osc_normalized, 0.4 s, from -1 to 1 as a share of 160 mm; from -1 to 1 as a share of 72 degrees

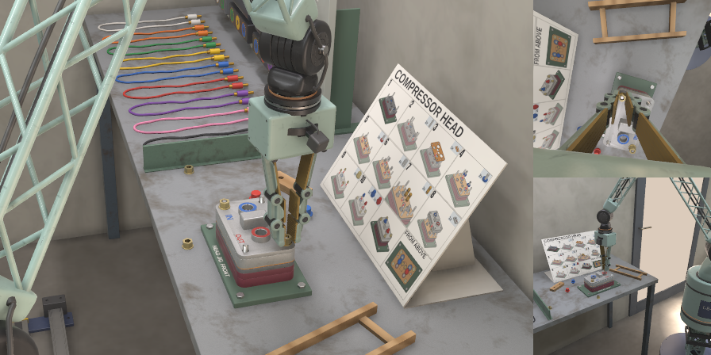R 28 -677 111, 0 0 -100, 54 84 0, 16. Base. Camera -591 392 930, 45 -74 -50, -84 -54 3

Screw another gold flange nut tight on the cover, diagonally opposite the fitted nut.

[0.000, 0.000, 0.000, 0.000, 0.000, -0.291, 0.84, 0.000, 0.000, 0.000]
